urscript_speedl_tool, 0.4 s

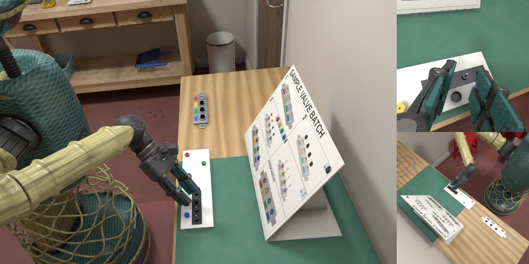R -106 704 592, 57 75 -34, -51 0 -86, 31. Base. Camera 766, -6 64 77, 99 10 0

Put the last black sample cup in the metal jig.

speedl(in_tool([-0.028, 0.000, 0.032, 0.00, 0.00, 0.00]), a=5)
rq_move(202)
set_base([0.000, 0.000, 0.000])
